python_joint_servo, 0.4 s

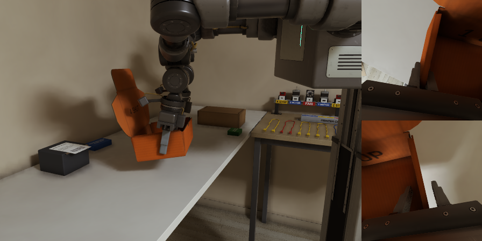R joints 92 18 -115 109 -70 -16 5, 488 -153 906, 16 -6 -98, -8 -100 5, 44. L joints 91 6 -113 99 -69 -13 -2, 504 65 907, 18 3 -98, -8 -100 -5, 9. Torso joints 800. Base. Camera 406 876 1191, 6 -97 -23, -100 -6 0
right.servo_j([1.606, 0.307, -2.007, 1.909, -1.218, -0.271, 0.089])
right.gripper.move(0.044)
left.servo_j([1.590, 0.105, -1.970, 1.730, -1.213, -0.225, -0.043])
left.gripper.move(0.009)
torso.move(0.800)
base.move(0.000, 0.000, 0.000)

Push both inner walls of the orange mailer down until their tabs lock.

right.servo_j([1.608, 0.309, -2.007, 1.922, -1.221, -0.277, 0.099])
left.servo_j([1.593, 0.103, -1.967, 1.740, -1.221, -0.225, -0.021])
left.gripper.move(0.008)
base.move(0.072, 0.006, 0.177)
